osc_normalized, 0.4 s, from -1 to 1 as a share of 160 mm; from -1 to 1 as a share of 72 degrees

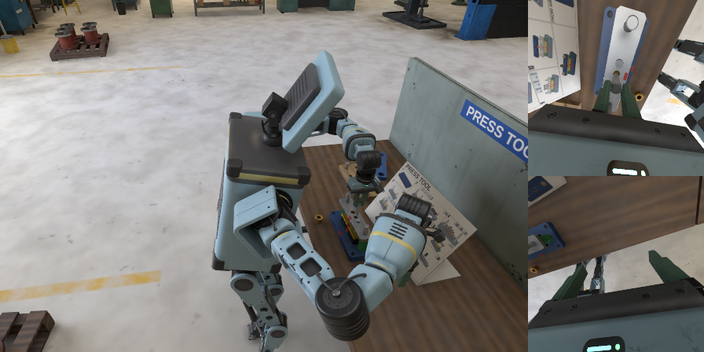R 345 -350 314, 0 1 -100, 0 -100 -1, 110. L 384 50 193, 0 0 -100, -99 -11 0, 20. Base. Camera -54 -941 1087, 5 80 -60, 100 -6 0

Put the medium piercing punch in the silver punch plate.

[0.000, 0.000, 0.000, 0.000, 0.000, 0.000, -1.00, -0.001, -0.003, -0.031, 0.000, 0.000, 0.000, 1.00, 0.000, 0.000, 0.000]
